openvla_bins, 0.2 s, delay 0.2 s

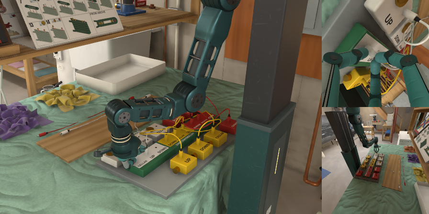R -88 159 1273, 22 34 92, 23 -93 29, 10, tips 0 -23 152, 7 4 148, -7 4 148. Base. Camera 1549, 2 -91 -42

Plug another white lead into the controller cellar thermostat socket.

128 128 128 128 128 128 22 128 128 128 128 128 128 128 128 128 128 128 128
